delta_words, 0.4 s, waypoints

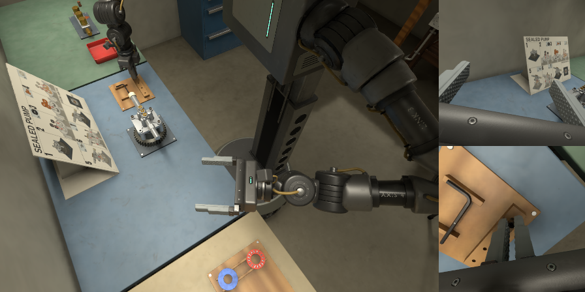R -369 828 899, 0 100 0, 8 0 100, 9. L -30 564 256, -99 7 8, 8 5 100, 110. Base. Camera 868, 1 84 54, 100 -1 0

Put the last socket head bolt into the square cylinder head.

R right 19 up 129 near 68 ccw 27 close 9 L right 0 B500500500
